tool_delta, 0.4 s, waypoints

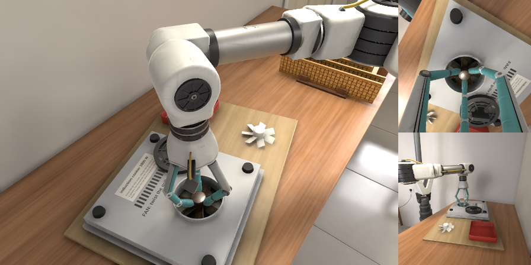R -31 496 293, 0 100 0, -87 0 49, 23, tips 0 -18 198, 15 8 198, -16 9 198. Camera 553, -4 72 69, 100 6 0

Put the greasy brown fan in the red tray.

R487509447492501502485t500518494i474486489m525485489
